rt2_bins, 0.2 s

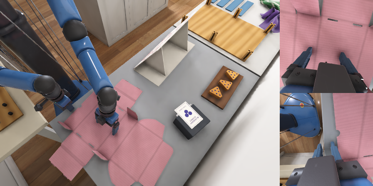R 330 -121 15, 0 -1 -100, 100 1 0, 30. L 563 -81 19, 0 -31 -95, -100 0 0, 94. Base. Camera 814 -146 748, -27 38 -89, 81 59 0

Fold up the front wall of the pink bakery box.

0 132 129 125 128 128 128 174 128 128 125 128 128 128 0 128 128 128
